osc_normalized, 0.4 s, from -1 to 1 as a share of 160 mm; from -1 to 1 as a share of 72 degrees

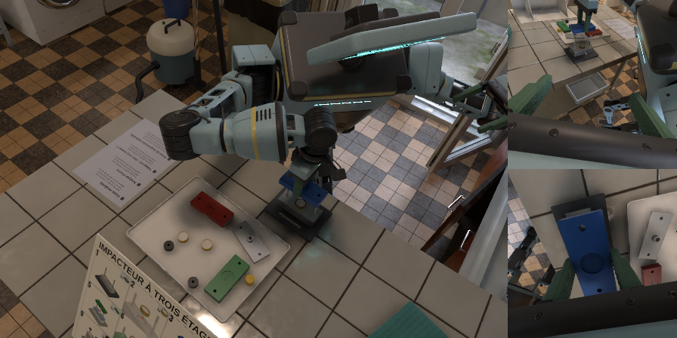R 401 -166 154, 1 0 -100, 66 -75 1, 50. L 316 283 286, 5 -89 -45, -100 -4 -3, 110. Base. Camera 949 -439 950, -60 15 -78, 16 98 6

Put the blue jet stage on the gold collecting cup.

[-0.046, 0.049, -0.095, 0.003, 0.002, -0.002, 0.31, 0.000, 0.000, 0.000, 0.000, 0.000, 0.000, -1.00, 0.000, 0.000, 0.000]
